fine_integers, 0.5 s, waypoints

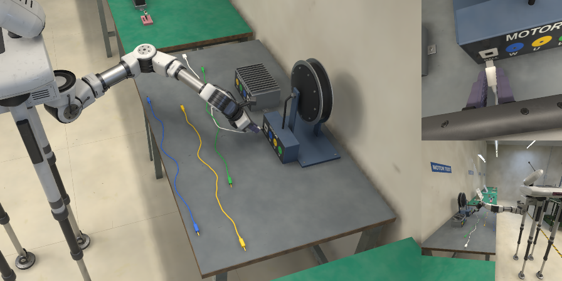R 902 -225 56, 65 -5 -76, -8 -100 0, 16. Base. Camera 249 -1372 1222, 27 67 -69, 92 -38 -1
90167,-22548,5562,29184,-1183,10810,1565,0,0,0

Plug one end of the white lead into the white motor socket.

91800,-22858,5518,29171,-1197,10818,1,-1,3,1
